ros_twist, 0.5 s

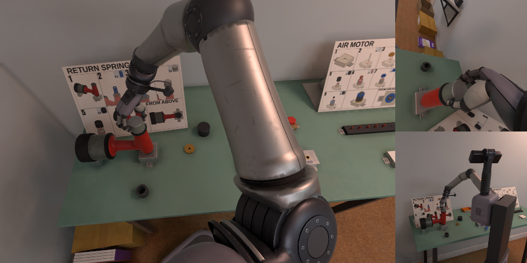R 505 -104 222, 0 0 -100, -12 99 0, 39, tips 14 13 105, 21 64 105, 5 64 105, -8 36 47. Base. Head -37 57. Camera 106 -44 715, 44 -33 -84, -60 -80 0

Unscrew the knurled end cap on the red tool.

twist: {linear: {x: 0.002, y: 0.000, z: 0.000}, angular: {x: 0.00, y: 0.00, z: 0.48}}
gripper: {position: 0.047}
thumb: {thumb_x: 0.004, thumb_y: -0.051, thumb_z: 0.008}
index: {index_x: 0.004, index_y: 0.026, index_z: 0.002}
middle: {middle_x: 0.000, middle_y: 0.025, middle_z: 0.004}
ring: {ring_x: 0.000, ring_y: 0.000, ring_z: 0.000}
cmd_vel: {linear: {x: 0.000, y: 0.000}, angular: {z: 0.000}}
head: {pan: 0.00, tilt: 0.00}
